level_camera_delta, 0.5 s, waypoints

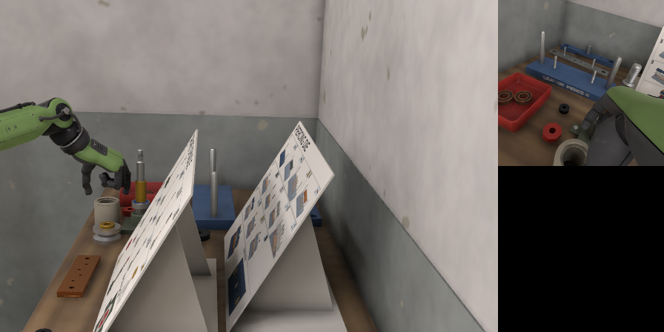R -301 437 1439, -5 94 33, 99 0 14, 44, tips 15 6 124, 15 87 126, 6 44 74, -10 40 66. Base. Camera 518, 1 25 97, 100 -3 0

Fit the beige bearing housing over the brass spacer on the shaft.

R500527499501497500500t500501500i500499500m500500500r500500500 B500500500
